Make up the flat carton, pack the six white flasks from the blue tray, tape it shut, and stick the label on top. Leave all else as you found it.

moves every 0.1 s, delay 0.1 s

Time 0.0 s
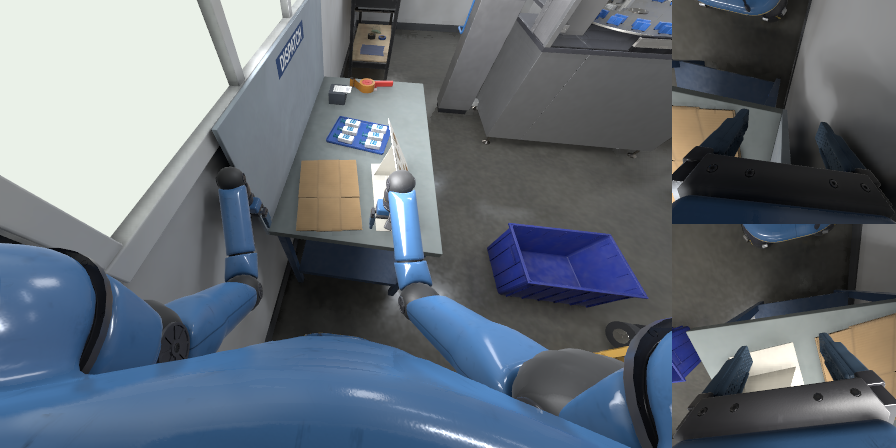C558 R544677358500600500401500511094e550642282 L423678363500600500401500511094e438645288

hold
B500497500
B500489501
B499479502
B499469503
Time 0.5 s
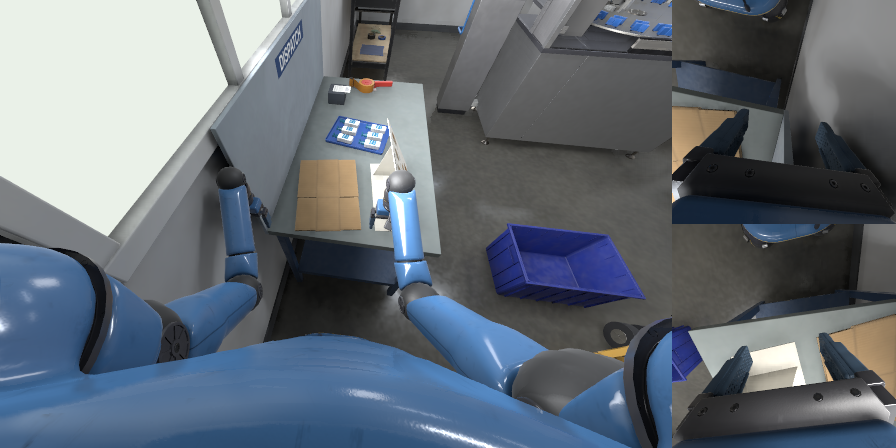C558 R544677358501600500401501511094e550642282 L424679363500600500401500511094e439645288

B499460504
B499452505
B499446506
B499443506
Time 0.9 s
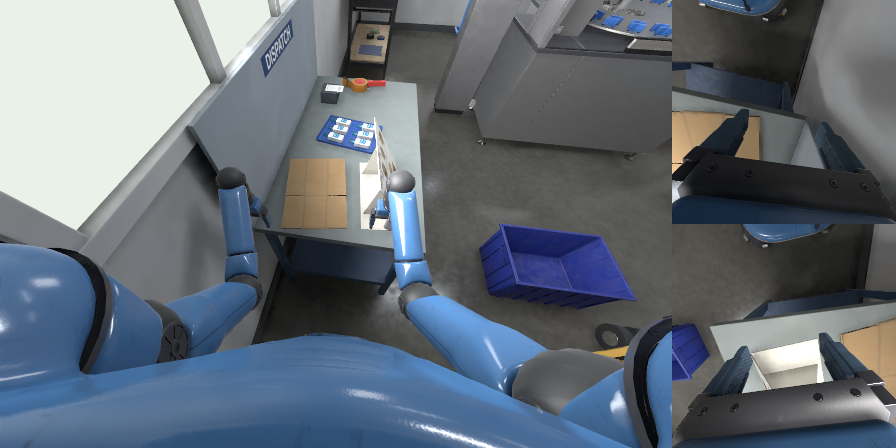C558 R544677358500600500401500511094e547642283 L423678363500600500401500511094e436645289

B499441507
B499441506
B499443506
B499446506
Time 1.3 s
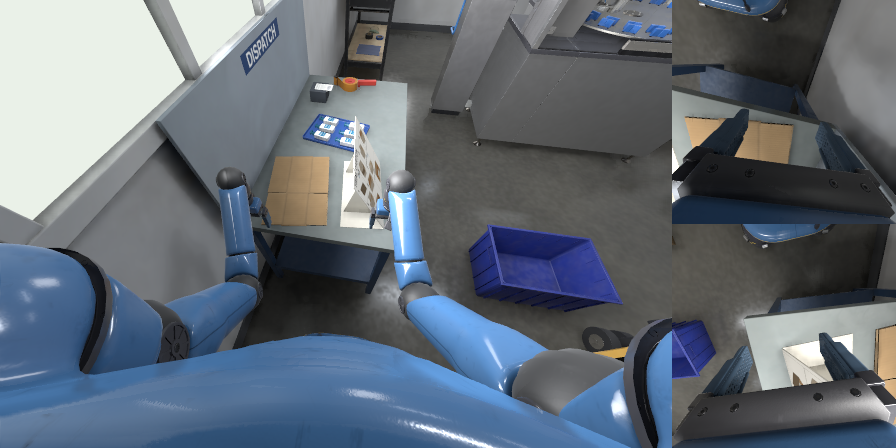C558 R544677358500600500401500511094e547642283 L423678363500600500401500511094e435645289

L499500500 B499452505
B499459504
B499467503
B499477503
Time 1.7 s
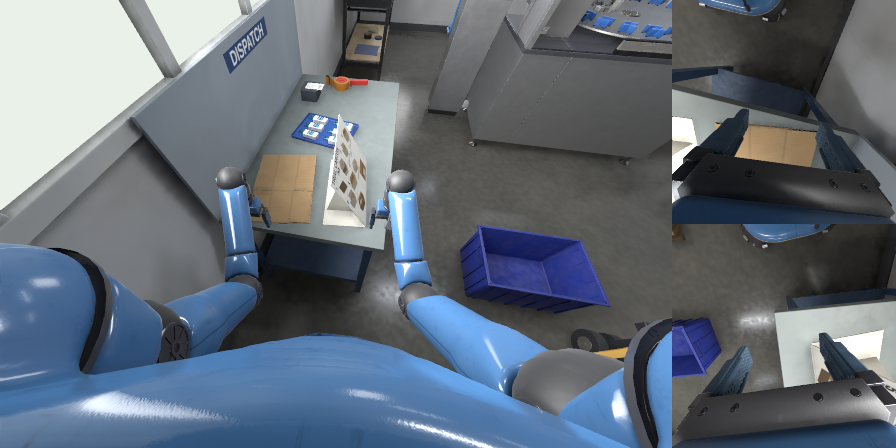C558 R543677358500600500401500511094e547642283 L423678363500600500401500511094e436645289

B499488502
hold
hold
R498499500
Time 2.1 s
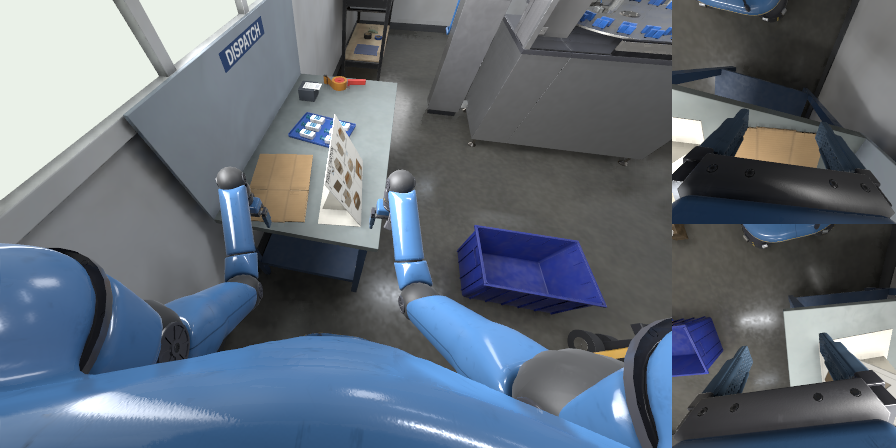C558 R543677358500600500401500511094e549642283 L423678363500600500401500511094e438645289

hold
hold
R514498484504500503500 L504508518507497501460
R525496468509501505500 L505518537514494501460
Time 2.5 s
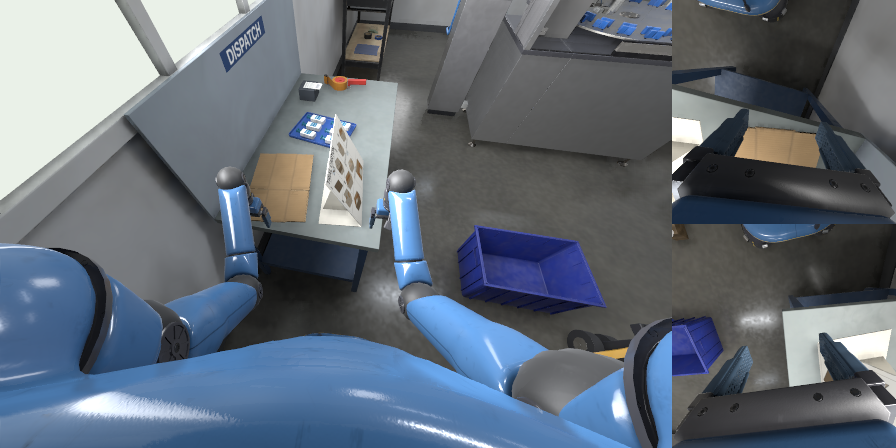C558 R544676358499600501401499511094e550642282 L423679364500600502401499510094e438645288

R530496461511501506500 L505520543516493501460
R530495461510501506500 L505519543517492501500
R529495462510501506500 L505520543517492500460
R529495462510501505500 L505521543517493500460
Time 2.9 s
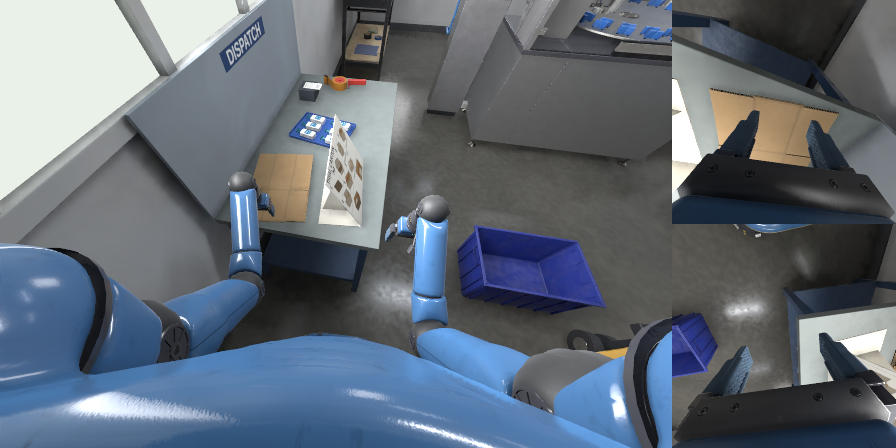C558 R557674341490598517401488511094e555650263 L425688383497597525400497498060e440644290

R530495462510501505500 L505520544518493501460
R527495465509501505500 L505519544518492501462
R516497478505501503500 L505518543518492501500
L505517540517493501500
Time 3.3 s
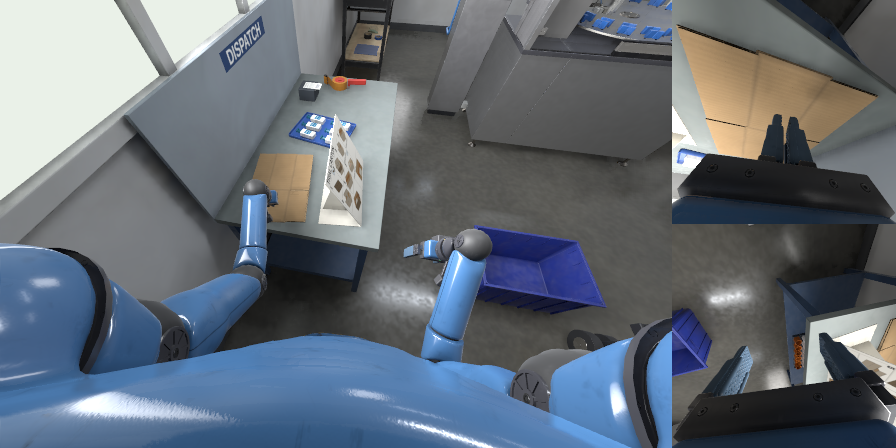C558 R569672326483594531403479510094e554653242 L427697402492588547401498486002e441642294

L503511525510496500500
L501503509504499500500
R500500500
hold
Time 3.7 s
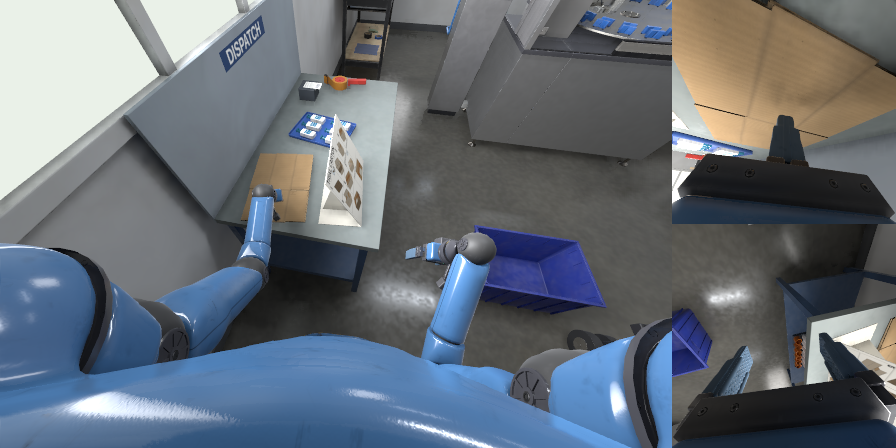C558 R569672325483594531403479510094e554653240 L428700410489581557402500481000e442640298

hold
hold
L500501500
L499501500
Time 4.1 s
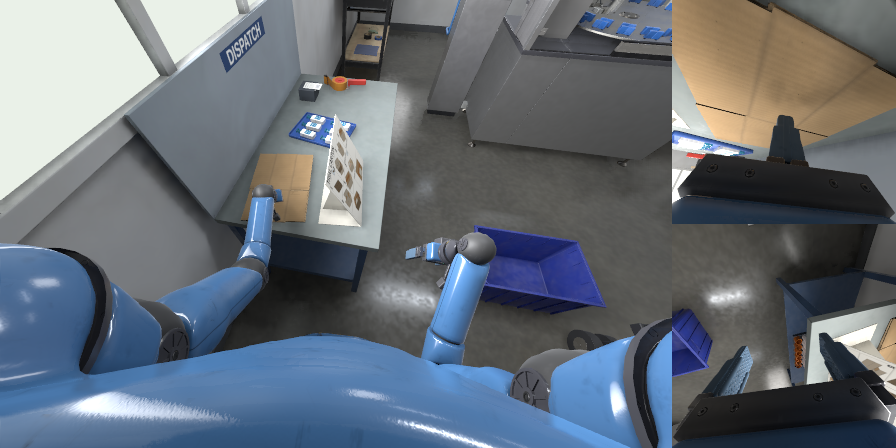C558 R569672325483594531403479510094e554653241 L428700411489581558402500481000e442640298

hold
hold
hold
L500509500
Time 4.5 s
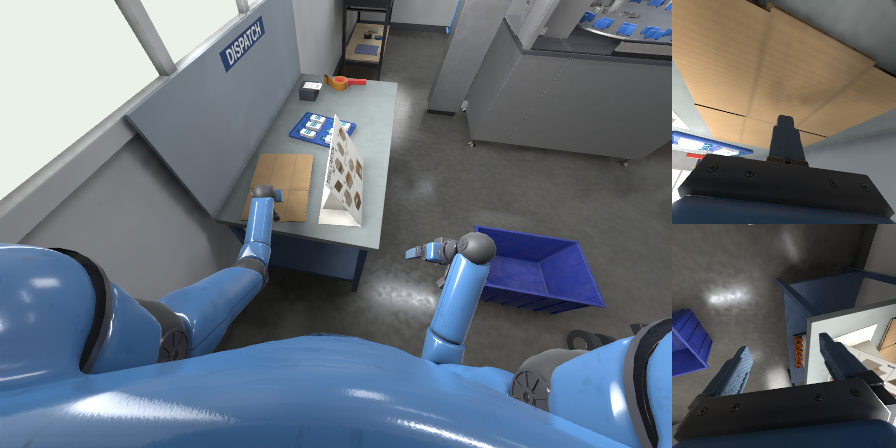C558 R569672325483594531403479510094e554653241 L428700411489581558402500481000e442640298

L499518500
L499518500
L499512501
L500508500
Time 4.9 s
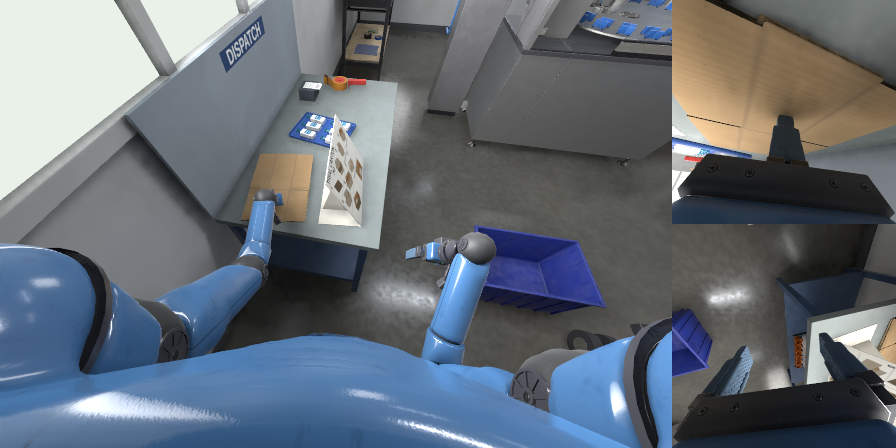C558 R569672325483594531403479510094e554653240 L428707411489581558402500481000e442639299

L500507498
L500506492
L500506485
L499506475
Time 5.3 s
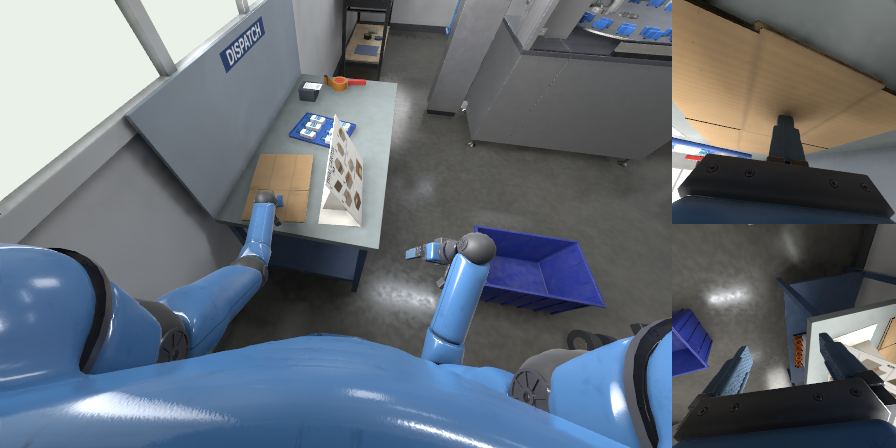C558 R569672325483594531403479510094e554653241 L428708410489580559402500481000e441639300

L499506466
L498506462
L498506461
L499506463
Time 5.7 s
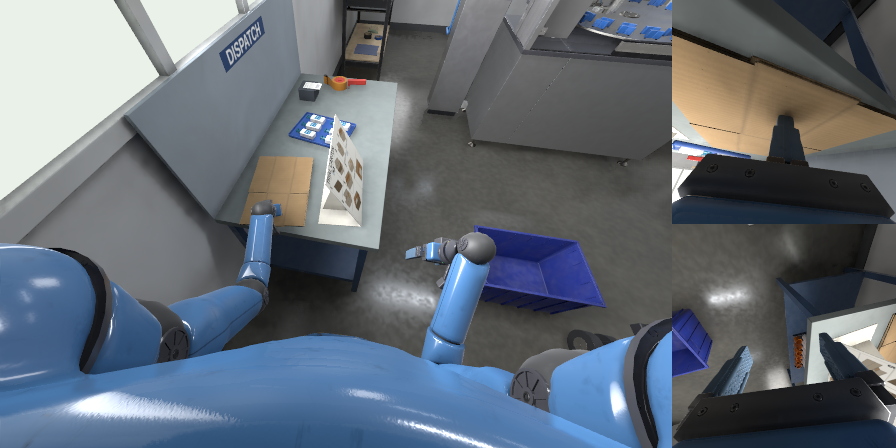C558 R569672325483594531403479510094e554653241 L427708397489580559402500481000e442646286

L499503466499500499540
L499489477498500499540
L499474487500499497540
L499473479507496486540
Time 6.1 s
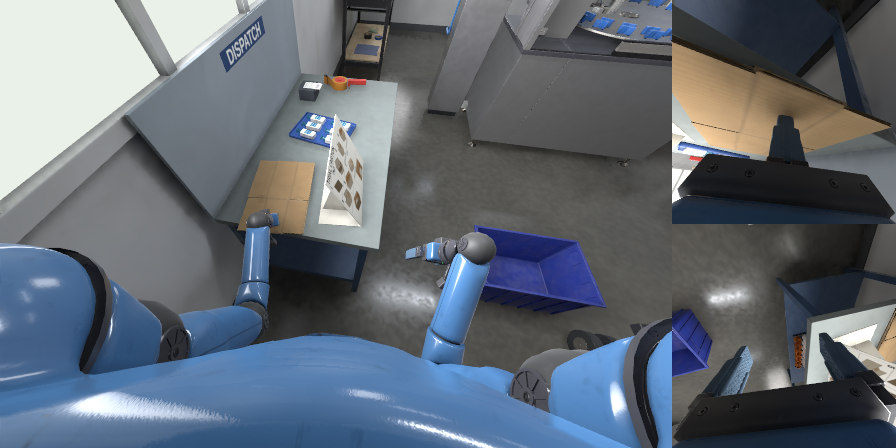C558 R569672325483594531403479510094e554653241 L427704386490580559402501481000e443651273

L498484462513493474539
L497490454516492469500
L497492455517491468500
L497499461516491468500
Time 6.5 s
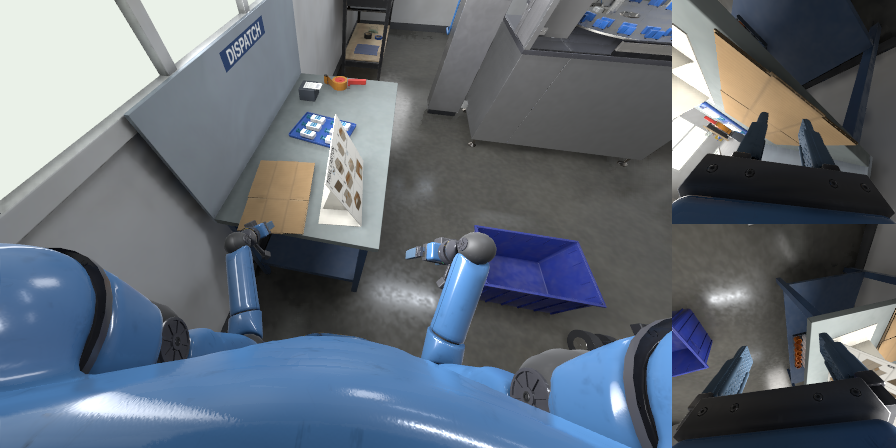C558 R569672325483594531403479510094e554653241 L426698370511568573412541476044e445653254

L498507469516491469500
L498514478517490471500
L498517485517489473500
L499517491516488474500
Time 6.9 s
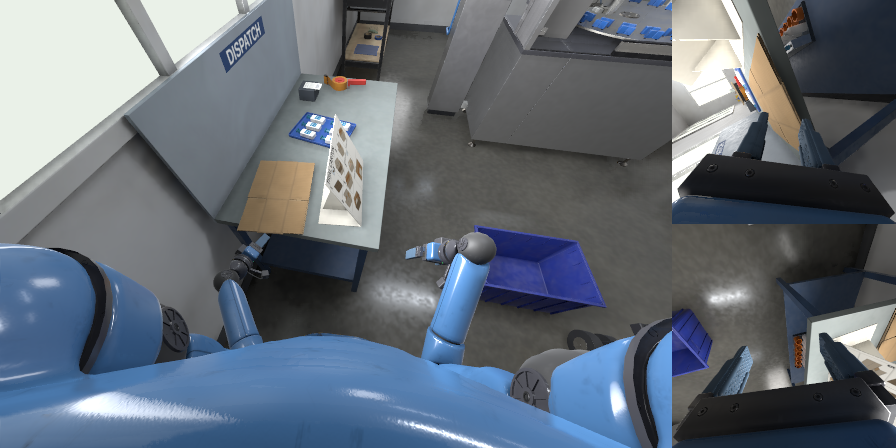C558 R569672325483594531403479510094e554653241 L425702357524539589444580481044e452653242

L500516496515488476500
L501515499514487477500
L502513501513486477500
L502511502511486477500
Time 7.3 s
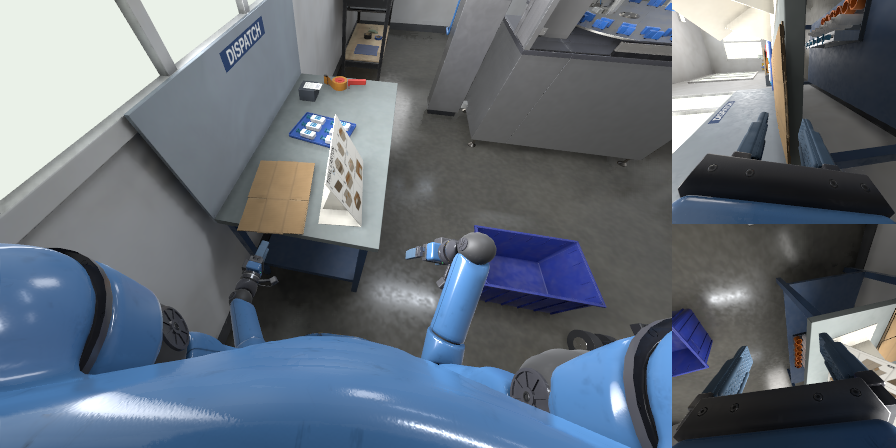C558 R569672325483594531403479510094e554653241 L426709356515510598480598493044e450653244

L501508502508489483500
L500504500504494492500
hold
hold
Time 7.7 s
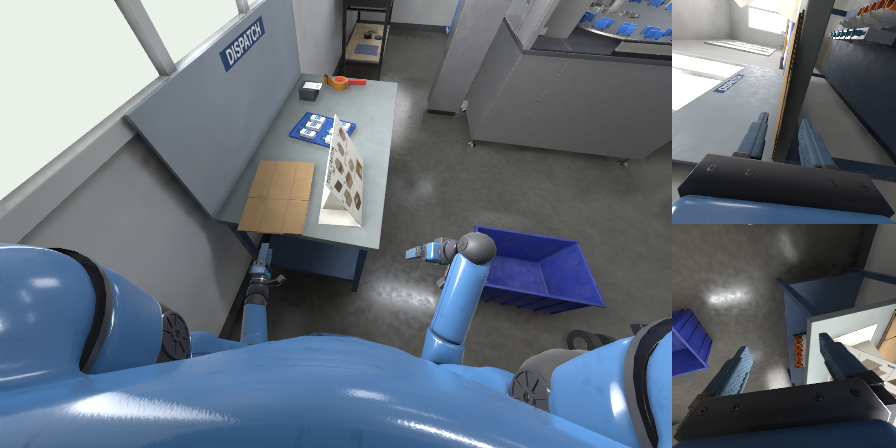C558 R569672325483594531403479510094e554653241 L426712356503498600500600502044e447653249

hold
L500500516500501500486
L500500531500502500500
L499499537500503500500
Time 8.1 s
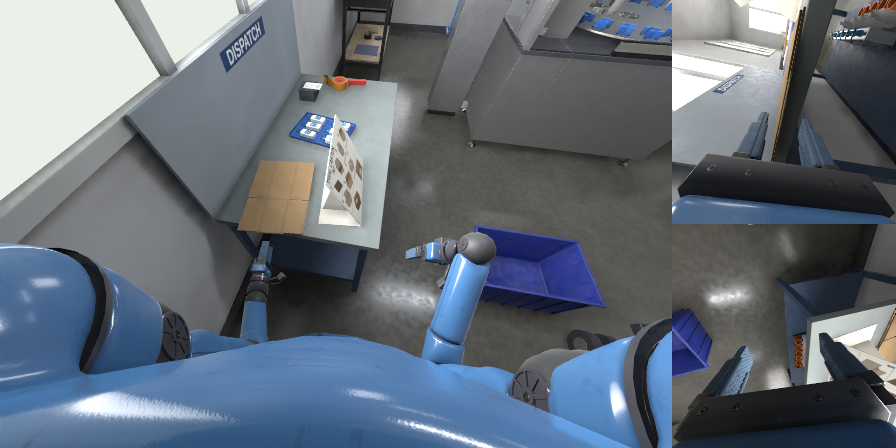C558 R569672325483594531403479510094e554653241 L426712363504498600500600502044e444653256

L500500534
L500499527
L501499518500501500500
L501499509
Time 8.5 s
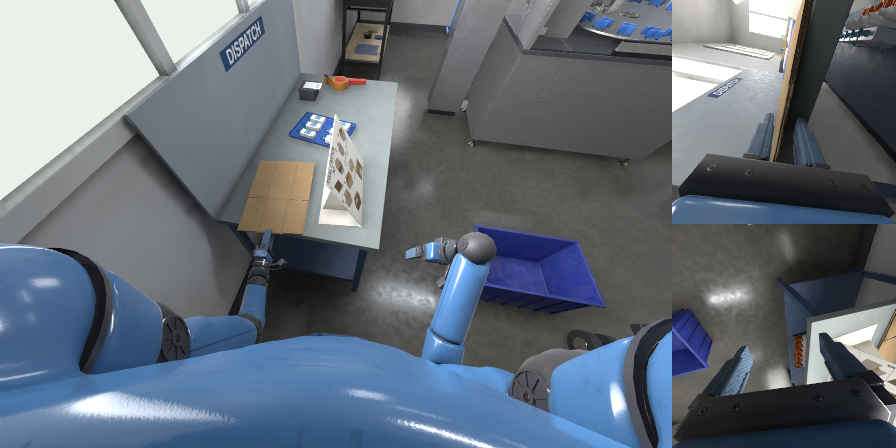C558 R569672325483594531403479510094e554653240 L426712375507498600500600502030e440652268

hold
hold
L500500500499500500470
hold
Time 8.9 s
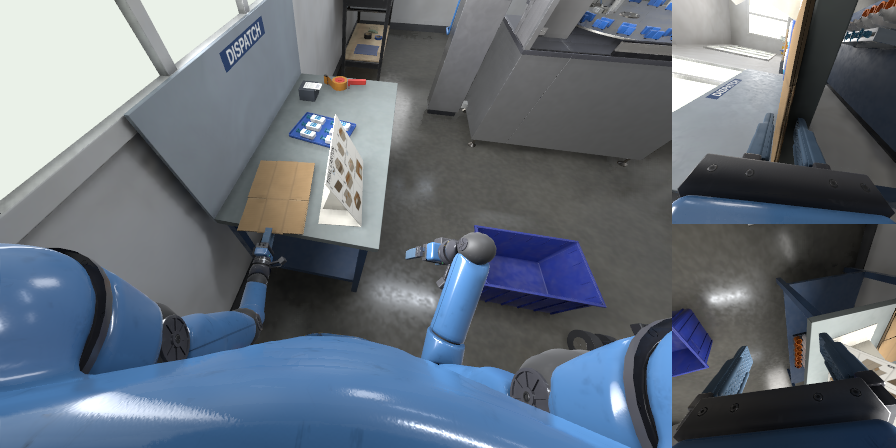C558 R569672325483594531403479510094e554653241 L426712376507498600500600502030e440651269

hold
hold
hold
hold
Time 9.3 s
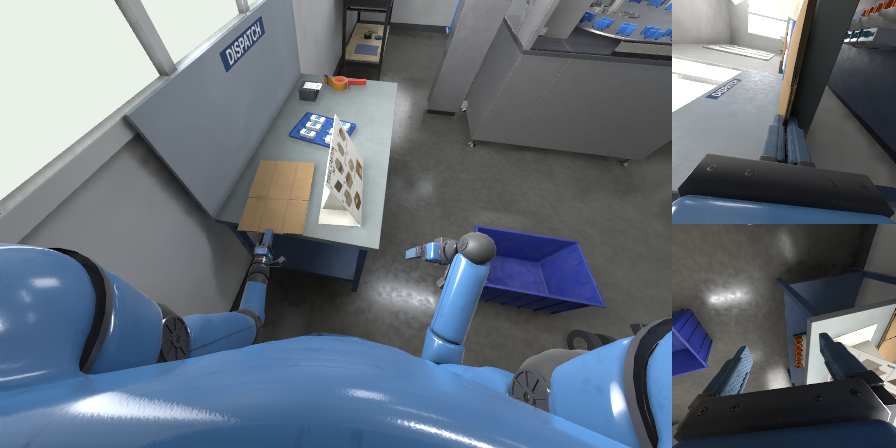C558 R569672325483594531403479510094e554653241 L426711376507498600500600502007e440652268

L499501497
L499501486
L498501474
L498501467
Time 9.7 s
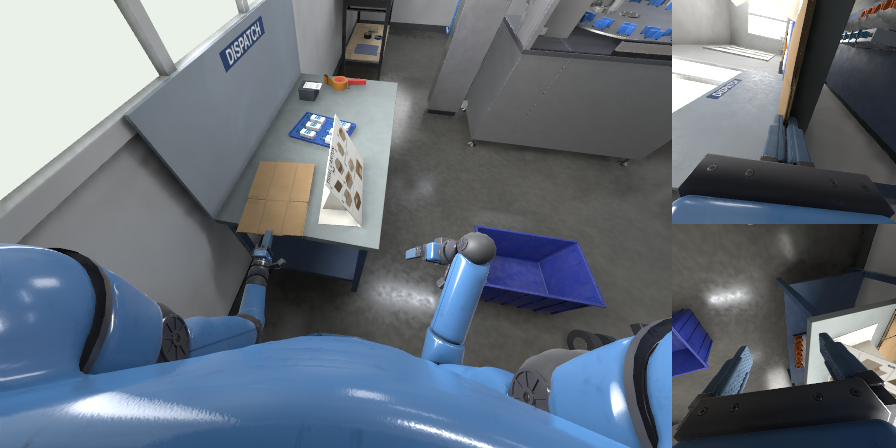C558 R569672325483594531403479510094e554653240 L426711370507498600500600502007e441653262

L498501468500500500514
L499501480
L500501493
hold
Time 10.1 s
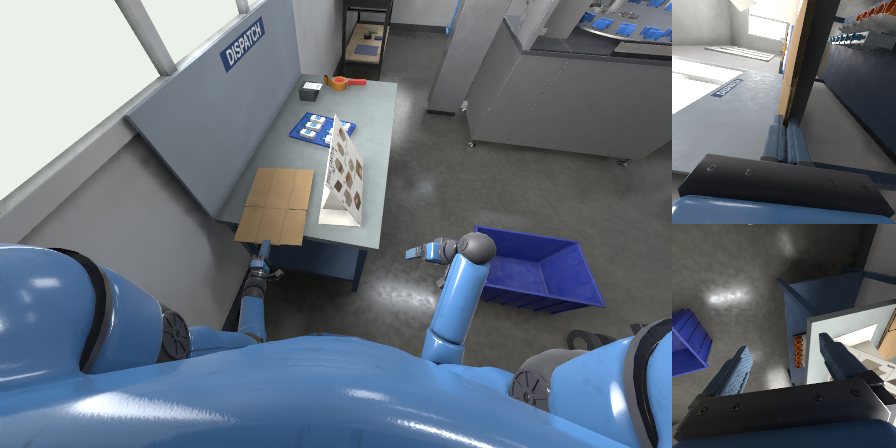C558 R569672325483594531403479510094e554653241 L425712362507498600500600502006e444653256

hold
hold
L499499501
L500499507
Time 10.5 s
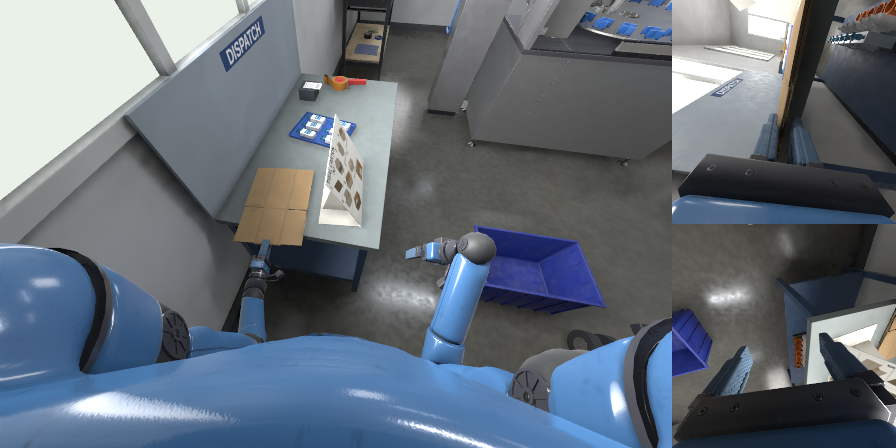C558 R569672325483594531403479510094e554653241 L425712362507498600500600502021e444653255

L501499514
L501499518
L501500517
L501500510
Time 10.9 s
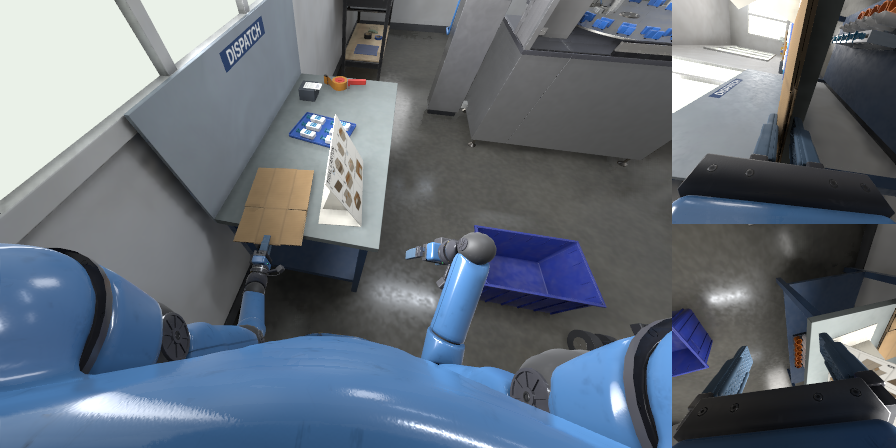C558 R569672325483594531403479510094e554653240 L426712369507498600500600502021e442653261

hold
hold
L500499499500500500480
hold
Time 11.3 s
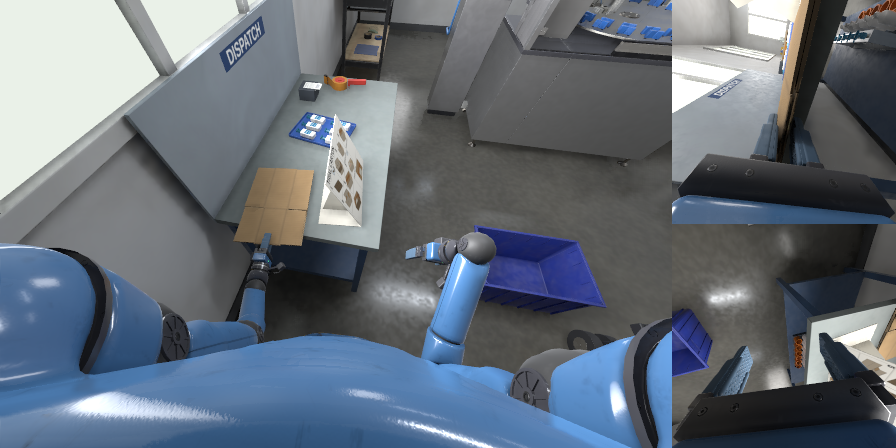C558 R569672325483594531403479510094e554653241 L426712369507498600500600502021e442653262

hold
hold
hold
hold
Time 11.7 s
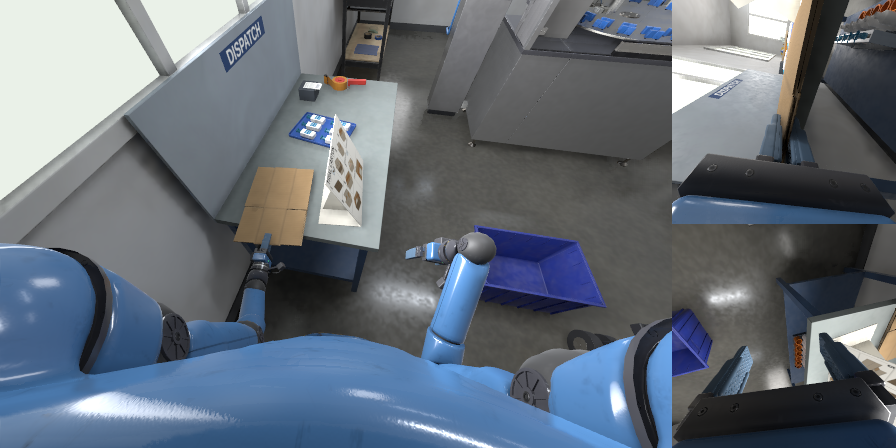C558 R569672325483594531403479510094e554653241 L426711369507498600500600502012e442653262

L500499500
L500493500501499500500
L500484500502500500500
L500471500
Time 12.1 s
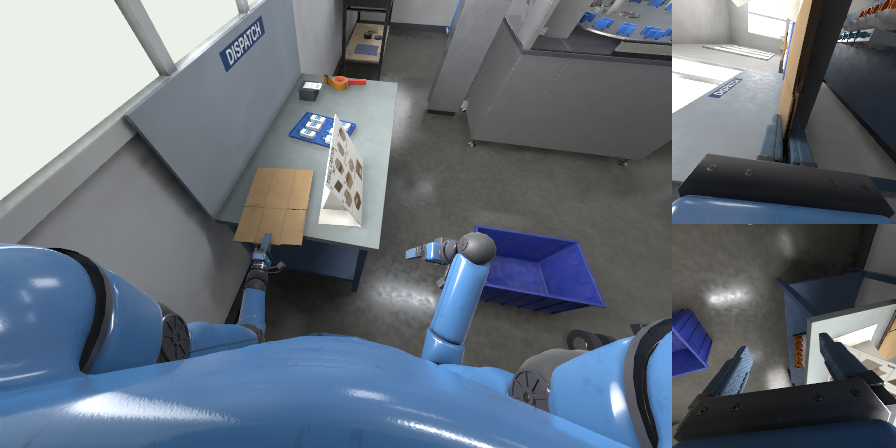C558 R569672325483594531403479510094e554653240 L426710369507499600500600501011e442653260

L500461500502500500500
L500453499
L500449499
L500447500
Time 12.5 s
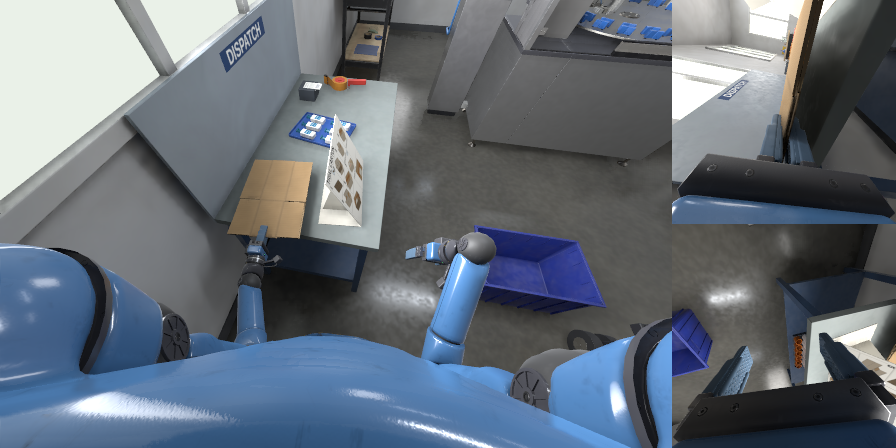C558 R569672325483594531403479510094e554653241 L426693369507499600500600501011e447653248

L500447500
L500446500
L500446500
L500446500
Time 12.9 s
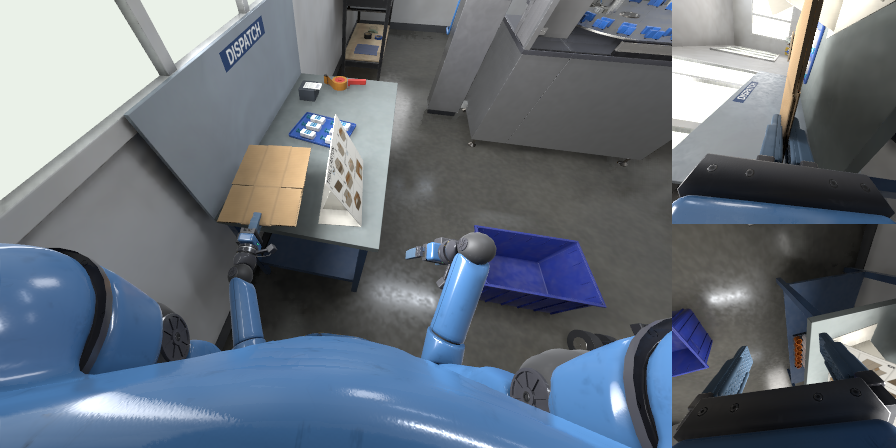C558 R569672325483594531403479510094e554653241 L426670369507498600500600502011e451653239

L500446500
L500446500
L500446500
L500446500
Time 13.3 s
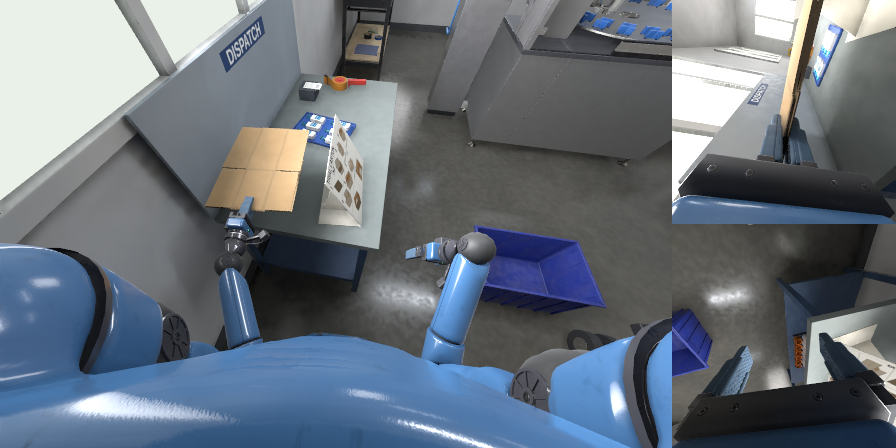C558 R569672325483594531403479510094e554653241 L426647369507498600500600502011e452652237

L500450500
L500468500
hold
hold
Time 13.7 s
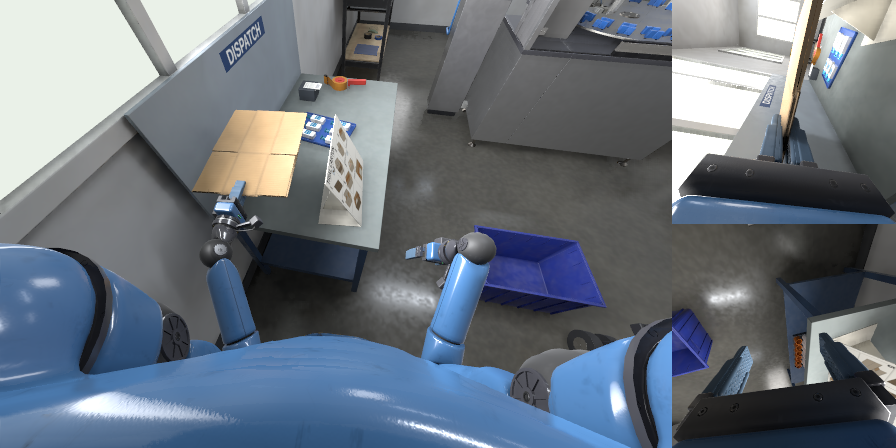C558 R569672325483594531403479510094e554653241 L426630369507498600500600502011e451653239

hold
hold
hold
B502497500
L500499500502500500500 B506491499
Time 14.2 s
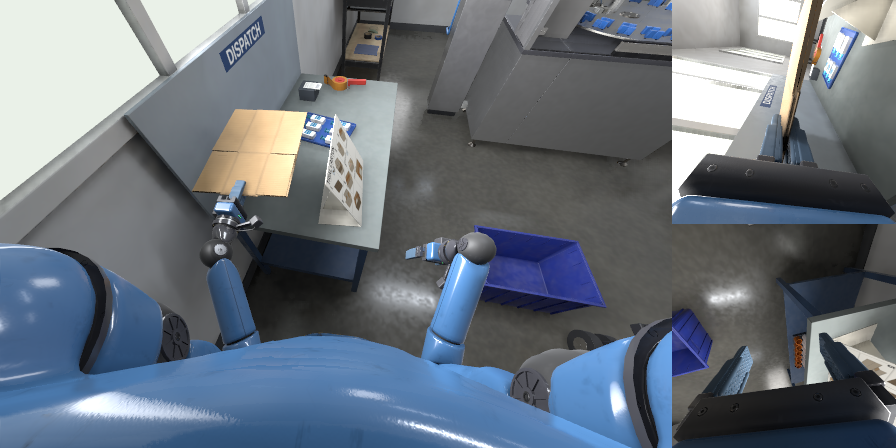C558 R569672325483594531403479510094e554653241 L426630369507497600500600503011e451653239

B511483498
B516476497
B520469496
B523464495
